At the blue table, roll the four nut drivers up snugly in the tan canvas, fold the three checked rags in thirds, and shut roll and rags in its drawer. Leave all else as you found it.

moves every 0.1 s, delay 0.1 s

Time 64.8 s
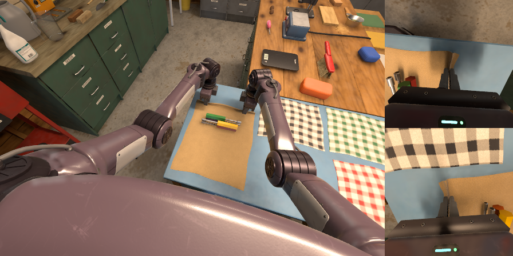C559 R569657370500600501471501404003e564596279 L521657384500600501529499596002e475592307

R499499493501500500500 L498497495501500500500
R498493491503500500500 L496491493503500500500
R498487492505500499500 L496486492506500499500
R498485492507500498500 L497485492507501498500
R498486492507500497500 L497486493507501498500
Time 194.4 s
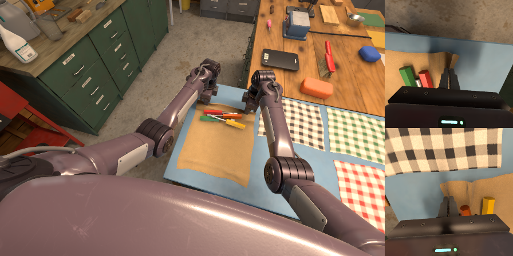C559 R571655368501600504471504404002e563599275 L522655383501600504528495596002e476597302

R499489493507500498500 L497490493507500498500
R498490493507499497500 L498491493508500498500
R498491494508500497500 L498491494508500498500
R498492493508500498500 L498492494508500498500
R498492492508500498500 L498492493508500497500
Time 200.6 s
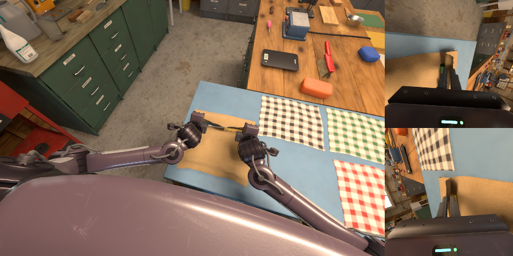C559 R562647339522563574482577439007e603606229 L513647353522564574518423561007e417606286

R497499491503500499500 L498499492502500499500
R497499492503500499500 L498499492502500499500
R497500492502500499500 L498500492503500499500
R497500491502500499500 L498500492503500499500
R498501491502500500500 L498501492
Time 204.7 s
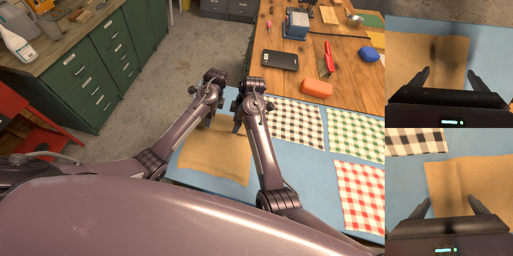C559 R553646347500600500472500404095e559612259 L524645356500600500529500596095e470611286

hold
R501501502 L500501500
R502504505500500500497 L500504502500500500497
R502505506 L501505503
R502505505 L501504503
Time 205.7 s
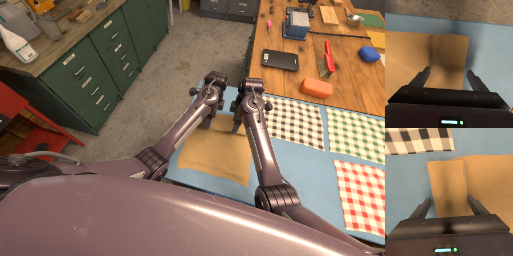C559 R554650350500600500472500404092e558611261 L525651358499600500529500596092e471610286

R500508498 L499508499
R500508499 L500508499
R499507499 L500507499
R499504499 L500504499
hold
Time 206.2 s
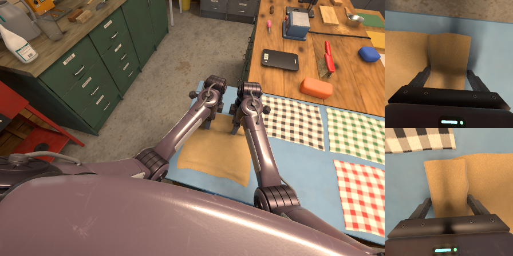C559 R554655350500600500472500404092e557611260 L525655358499600500529500596092e471611285

hold
hold
R500499499500500500497 L499499499500500500497
hold
hold
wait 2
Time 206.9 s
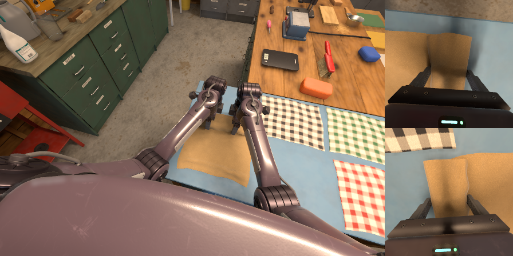C559 R554656350500600500472500404089e557611260 L525655358499600500529500596089e472611285

R500499498500500500497
hold
hold
R500499500501500500497 L500499499501500499497
L500499500
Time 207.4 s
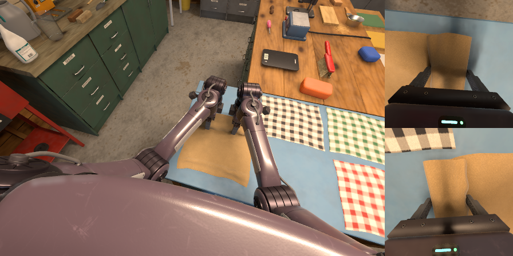C559 R554656350500600500472500404083e557611260 L525655358500600500529500596089e471611285

R500499500501500500497 L500499501501500500500
R500499501502501499500 L500499501502500500500
R500499501502501499497 L500499501
R500499501 L500499501501500499497
R501499501502500500497 L501499502502500499500
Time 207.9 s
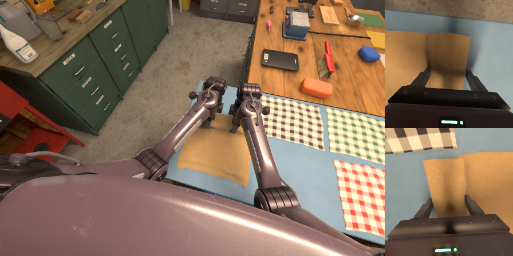C559 R554655351501600503471503404077e558612260 L525655359500600502529498596083e471611285

R501499501 L501499501502500500497
R500499500501500499497 L500499501502500500500
R500498501502500499500 L500499501502500499497
R500498501502500500497 L500499501
R500499501501500500500 L500498502501500500497
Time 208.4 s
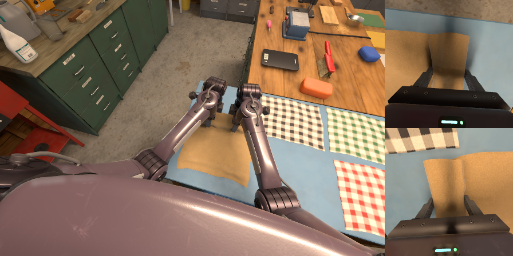C559 R554655352501600506471506404071e558612259 L525655360502600506529494596077e471611285

R501499501502500499500 L501499502502500500500
R501500501502500499497 L500499501502500499497
L500499501
R500499500501500500497 L500499501501500500497
R500499501502500500500 L500499501502500500500
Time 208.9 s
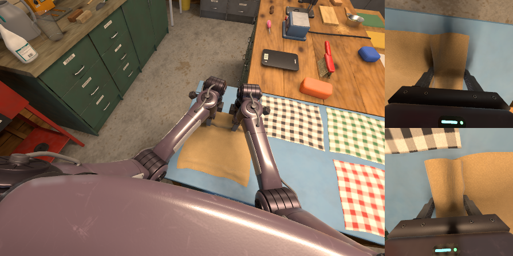C559 R554655353502600508471508405067e558612259 L526655361502600508529492596071e471611285

R500499501502500499500 L500500501502500499500
L500500501
hold
R500500500 L500500500501500500497
hold
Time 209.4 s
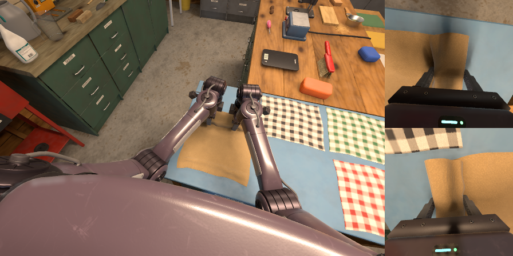C559 R555655354503599510472510405067e559612258 L526655362503600509528490595070e470611285

hold
hold
hold
R500499499504501499500 L499499499503500499500
R500497499507501498500 L499498499506500498500
R500497499507501498500 L499497498508501498500
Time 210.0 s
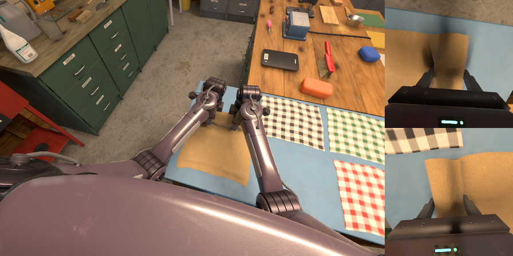C559 R555655353504599512472513405067e559613257 L526655362503599512528488595070e469612284

R500497499507500498500 L499497498508501498497
R499497499508500498497 L499497498507500498500
R500497499508501498500 L499497498507500498500
R500497498507501498500 L500496498507500498497
R499497498507500498500 L500497498507500498500
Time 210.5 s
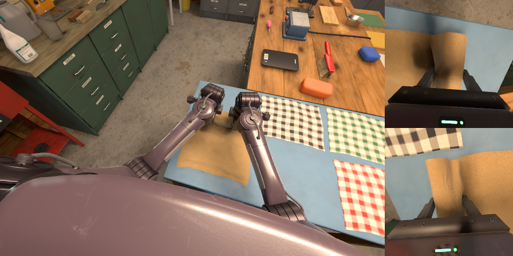C559 R555653353508596526472527408066e562616251 L526653362507596526528473592067e463615280

R500497499508500498497 L500497499507500498497
R499496499508500498500 L499496499507500498500
R499497498507500498497 L499496498508500497497
R499497498506500498500 L499497498507500498500
R500499498504500498497 L500498498504500499497
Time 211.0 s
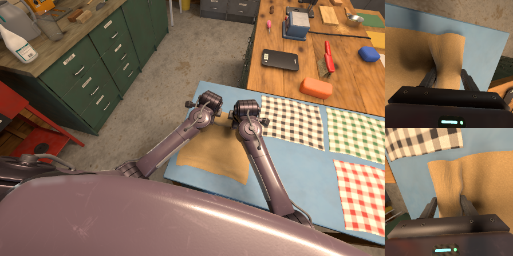C559 R554652353512591540473542413059e566618245 L526652361512591540526458587060e456617277

hold
R500500500500500500497 L500499500500501500497
R499499499
R499499499500500500497 L500500499500500500497
hold
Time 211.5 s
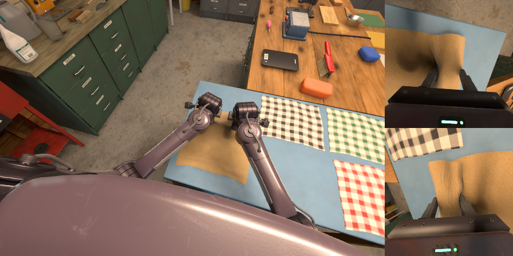C559 R554652353513590542474544414050e568618243 L525651361512590542526456586051e454618277

hold
hold
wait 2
R499499499500500500497 L499499499500500500497
R500499499500500500496 L499499499500500500508
R500499499500500500508 L500499499
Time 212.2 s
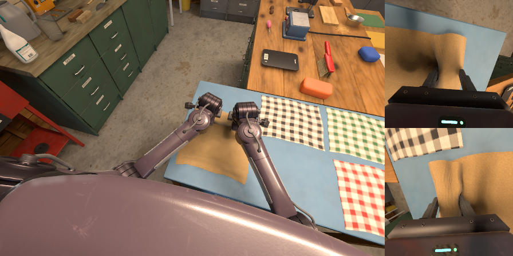C559 R554652353513590542474544414050e568618243 L525651361512590542526456586051e454618277

hold
hold
L500499499500500500497
hold
R499499499500500500497
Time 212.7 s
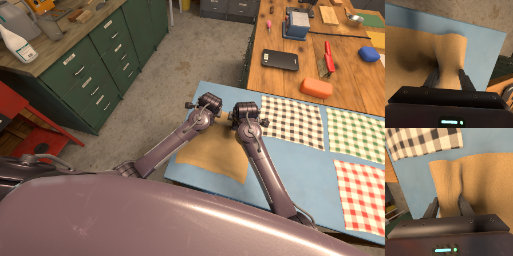C559 R554652353513590542474544414049e568618243 L526651361512590542526457586049e454618277

hold
hold
R500499499501500500496
hold
R500500499500500500497 L500500499500500500497
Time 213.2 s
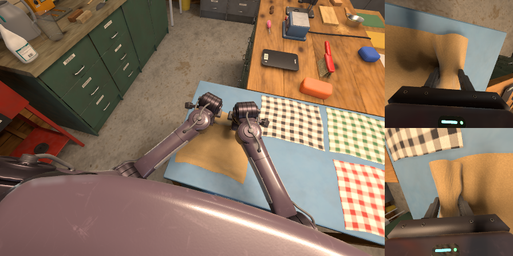C559 R554651353513590542474544414045e568618243 L526651361512590542526457586046e454618277

R500501499499500500500 L500501500500500500508
R500502499499500500497 L499502500499500500500
R500502500499500500500 L499502500
R500502500499500500497 L500503500499500500497
hold
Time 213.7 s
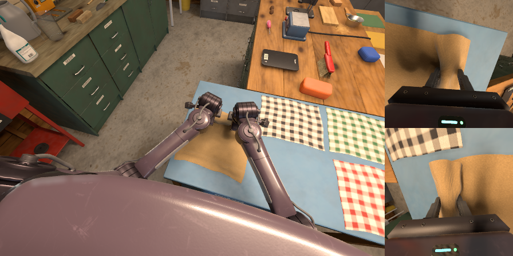C559 R554652353513590541474543414039e568618244 L526652361513590541526457586045e455618277

hold
R500501499500500500497 L499502499500499501508
L499502499499499501497
L499502500499500500500
hold
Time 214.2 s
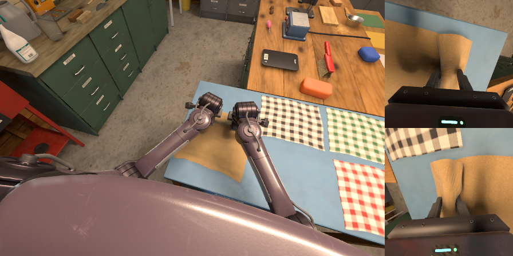C558 R554652353513590541474543414034e567618244 L526652362512590541525457587041e455617278

L499502499500500501497
hold
R500500500 L499502499499500500497
hold
hold
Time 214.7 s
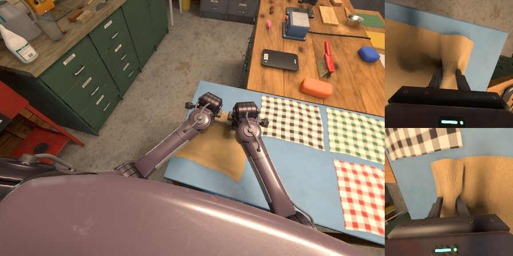C559 R554652353513590541474543413034e567618244 L526652362513590541526457587034e455618277

L499501500
R500500500
hold
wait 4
R500501499500500500513 L499501500500500501513
hold
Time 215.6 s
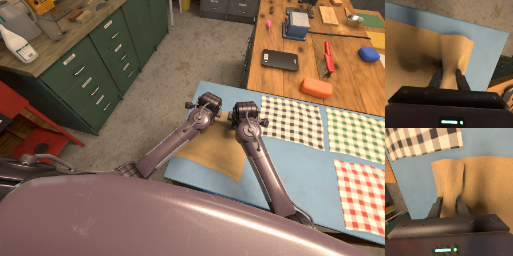C558 R554652353512590541474543413034e567618244 L526652362513591541526457587034e456618277

hold
hold
hold
hold
R499497499500500500505 L500498499500500500505
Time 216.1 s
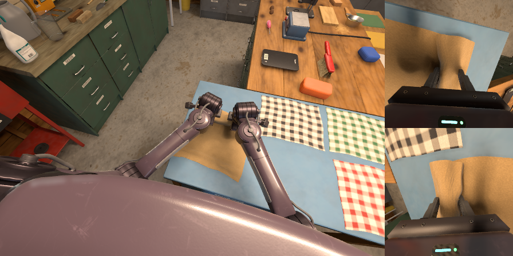C559 R555653353513590541474543413048e567618244 L526653362512591541526458587047e455618277

R499495499 L500496499
R500492499 L500492498
R500485497499500501500 L499485497499500500500
R498480495498500501500 L498481495498500501500
R497477493497500501500 L498477493497500501500
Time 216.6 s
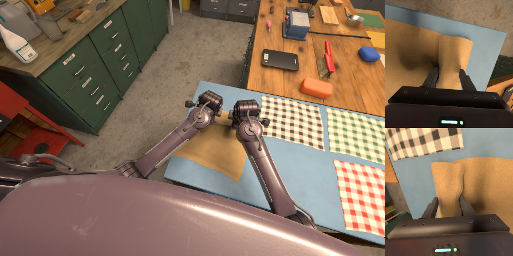C559 R554649352512591540474542413053e567618244 L526649361512591540526458587052e455617278

R496477487496500501496 L495477487497500501497
R493480477496501501500 L489480478497501501500
R490486468497502501494 L484486470497502502495
R488493462497502501500 L481493464497502502500
R487498459497502501500 L480499461497502501500
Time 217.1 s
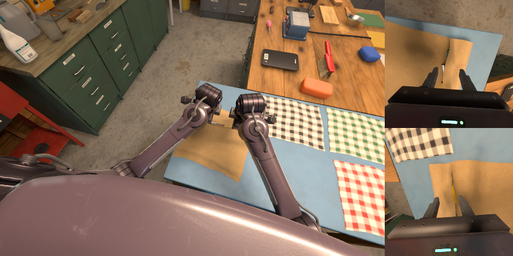C559 R551639343510593534472536411047e570618243 L521639352510593535529464589052e451618277

R487501459497502501500 L479502461497502501500
R487504459496503501500 L479504463496502501500
R487507460493503502500e508500484 L480507466493503503500e485502480
R488510461490503504500e499502485 L480510468490503504500e493502483
R488513462487503505500e491504485 L482512471487503505500
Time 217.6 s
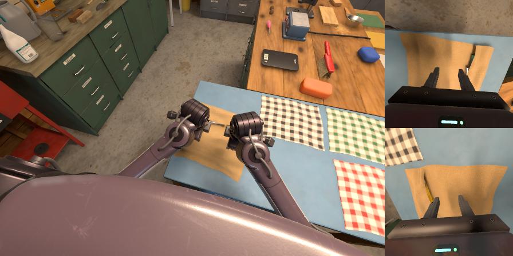C558 R544640321510596526467528410047e578618232 L510640332509596527534472590047e439620266

R488514462485503506500e486504484 L482514473485503506500
R489515463485503506500 L482515473485503506500
R491513469488502505500 L485513477488502505500
R495507483494501502500 L493507488494501503500
hold
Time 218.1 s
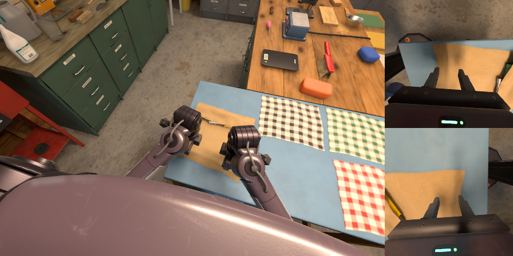C558 R538648301500600501460501408047e572620223 L500648317500600502540498592047e439621256

hold
L500499500
hold
hold
R500504499 L500504499
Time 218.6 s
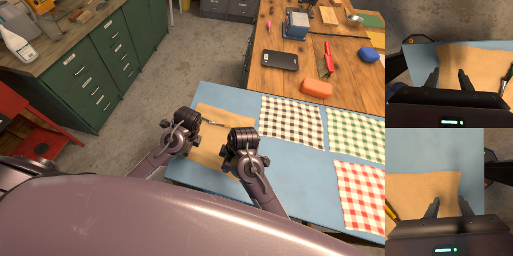C559 R538648300500600500460500408047e572620222 L500648317499600500540500592047e439621256

R500509500 L500509500
R500511501 L500511501
R500511501 L500511501
R501512500 L500511500
R501511500500500500500 L500511500
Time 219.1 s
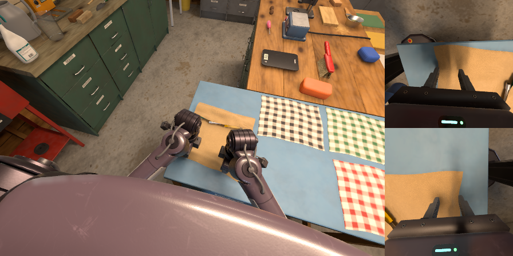C558 R538652301500600500460500408047e570620221 L500652317499600500540500592047e439621255

R500507500 L500508500
hold
hold
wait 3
L501499500
hold
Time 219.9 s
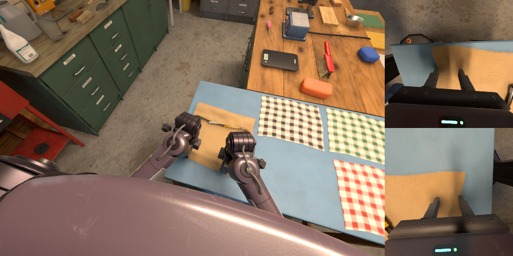C558 R538656301500600500460500408047e570621220 L500656318499600500540500592047e440621254

hold
hold
R500500499 L500500499
R500501499 L500502499
R500502499 L499503499
R500502499 L499504499500500500497
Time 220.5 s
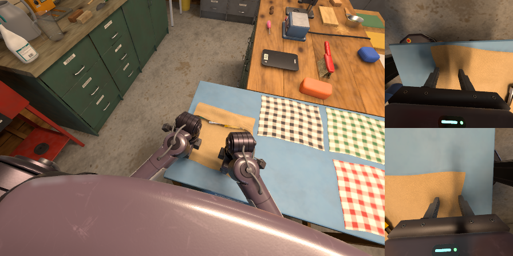C558 R538657301500600500460500408047e570621220 L500657318499600500540500592047e440621254

R500502499 L500504499500500500496
R500503499 L499503499500500500509
hold
hold
R500503499500500500494 L500503499500500500497
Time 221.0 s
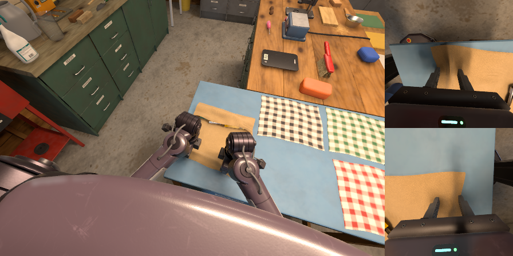C558 R538657301500600500460500408046e569621220 L500657318500600500540500592043e441621254

hold
L499502499
hold
R500502499
hold
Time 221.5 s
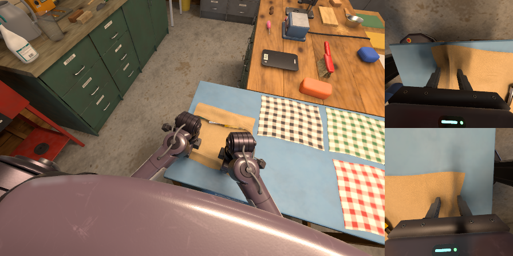C558 R538657301499600500460500408041e569621220 L500657318500600500540500592040e441621254

R500503499500500500496 L500503499500500500496
R500503500
L500502500
R500502500
R500502500500500500495 L500503500500500501495
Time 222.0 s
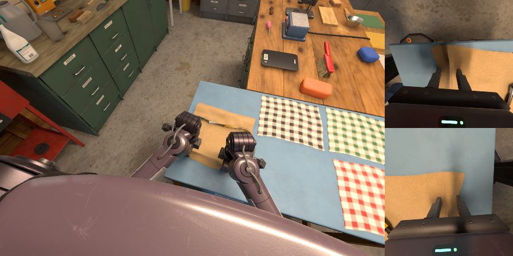C558 R538657302499600500460500408037e569621220 L500657319500600500540501592036e441621254

R501503501 L500502501
R501503501500500500495 L500502501500500500495
R501503502 L501502502
R501503502500500500495 L501503501500500500496
R501502502 L500502502
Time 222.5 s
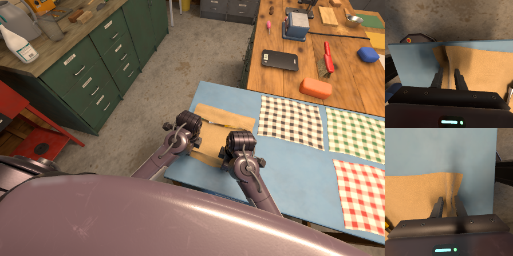C558 R538657302499600500460499408023e569621221 L501657319499600499540501592023e442621255

R501503502500500500496 L500502502501500500495
R502503502 L501503502
R502502502500500499495 L501503502500500500495
R502502502 L501503502
R501503502500500500496 L501503502500500500495
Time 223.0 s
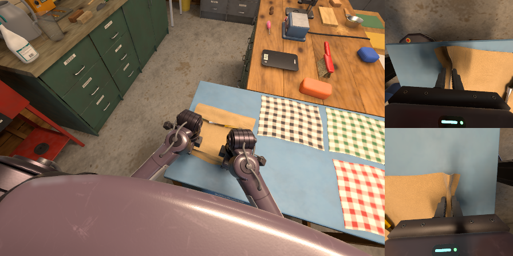C558 R539657304500600499460499408014e568621222 L501657320500600500540500592014e443621256

R501503502 L501503502
R502502502500500500495 L500503502500500500497
R502503502 L500503502
R501503502500500500495 L501502502501500500495
R501503502501500500495 L501502502
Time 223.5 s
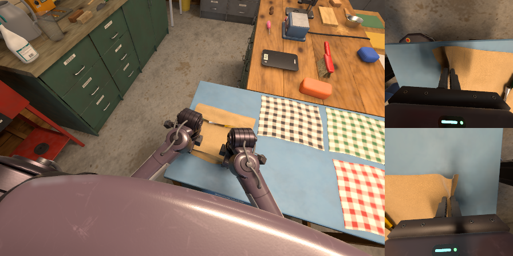C558 R539657305499600499460499408009e568621223 L502657322500600499540501592002e444621257

R502503502501501500495 L500503502
R502503502 L500503502
R502503502 L501503502
R502503502500500499500 L501502502
hold
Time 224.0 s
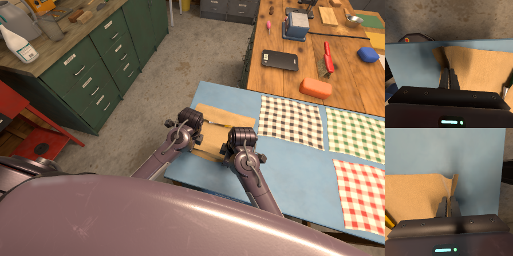C558 R540657306499600500460500408009e567621223 L502657323500600500540500592002e444621258

R501503500500500500500 L500503501
hold
hold
R500501498 L499501498
R500499496 L498499497
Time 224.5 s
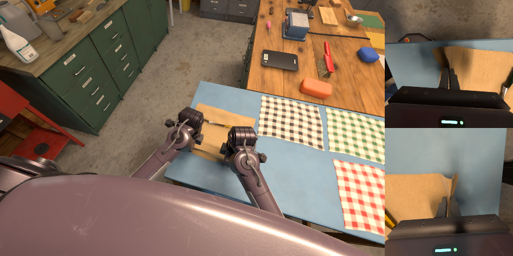C558 R540657306499600500460499408009e567621224 L502657323500600500540500592002e444621258

R499497495 L498498495
R499496493500500499500 L498496493
R500495492 L499496491500499500500
R500496491500499500500 L499496489500498500500
R500497491500498500500 L499497488500498500500
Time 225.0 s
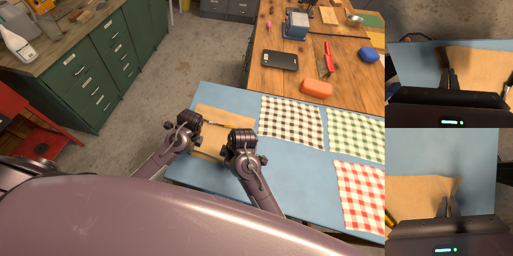C558 R540655303500600500460500408009e569621221 L502655319500600500539500592002e442621256

R501497491501498500500 L499498487500498500500
R501498490500498500500 L500498487500498500500
R501499490500497500500 L500498487500498500500
R501498491 L499498487500497500500
R501498490500498500500 L499498487500497500500
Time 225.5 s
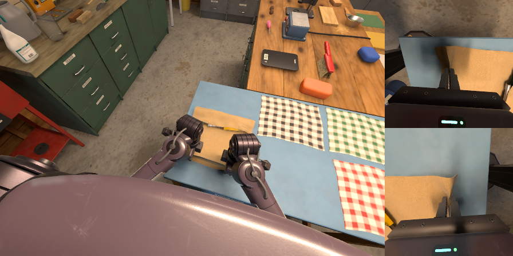C558 R540654298500600500464500407009e571620217 L501654313500600500536500593002e438621253

R501498490500498499500 L499498487500498500500
R501498490500498499500 L499498487500498500500
R501498490500497500500 L500499487500498500500
R501498490 L500498487500498500500
R501498491500498500500 L499498487500498501500
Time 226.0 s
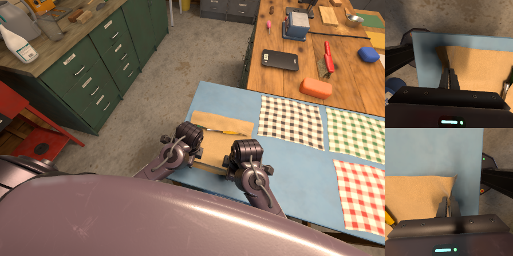C558 R541653293500600500469500405009e573619213 L501653306500600500531500595002e434620251

R501499491500498500500 L499498488500498501500
R500499494 L499499492
hold
hold
hold
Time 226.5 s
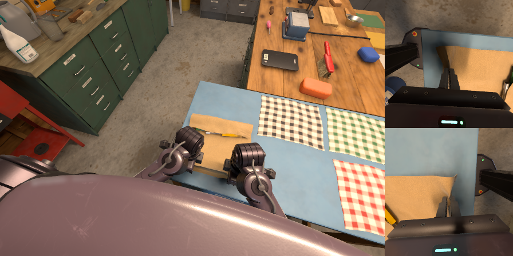C558 R541653290500600500471500404009e574619210 L501653302499600500529500596002e431619251

hold
hold
R501500499
hold
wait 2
R501490505504499498500 L501490505505499498500
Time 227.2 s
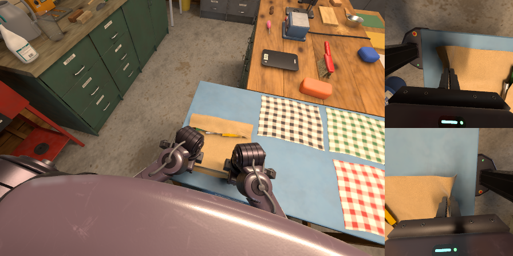C558 R541653290500600500471500404009e574619210 L501653302499600500529500596002e431619251

R502481511508499497500 L503480511509499497500
R503478512510500497500 L503477513510500497500
R504478512510500497500 L503478513510500497500
R503478513510499497500 L504479514510500497500
R504478515510499498500 L504479515509500497500
